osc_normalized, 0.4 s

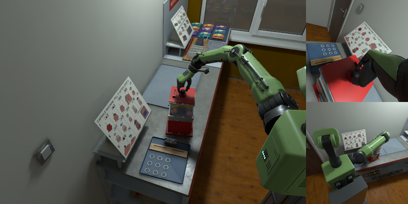R 383 -640 339, 0 0 -100, 90 44 0, 17, tips 15 26 124, 15 72 126, 7 44 70, -10 41 62. Base. Camera 447 433 1210, 9 -73 -67, -99 -10 -2

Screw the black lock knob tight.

[0.000, 0.000, 0.000, 0.000, 0.000, 0.000, 0.81, -0.111, 0.050, 0.001, 0.106, -0.045, 0.001, 0.000, 0.000, 0.000, 0.000, 0.000, 0.000, 0.000, 0.000, 0.000]
